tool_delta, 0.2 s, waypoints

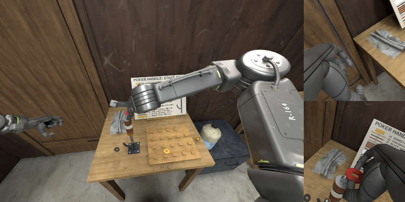R -101 324 310, -35 93 -1, -11 -3 99, 12, tips 15 22 90, 15 56 91, 5 38 53, -9 35 48, -18 35 43. L -457 420 298, 34 94 -2, -5 0 -100, 25, tips 13 -13 91, 14 -65 92, 5 -36 62, -8 -33 56, -18 -33 50. Base. Camera 621, 0 62 78, 100 0 0

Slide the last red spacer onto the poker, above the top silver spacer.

R511500509500499499488t500504498i501494498r500500500l500499500 L500500500500500500501t500500500i500500500m500499500r500500500l500500500 B500500500
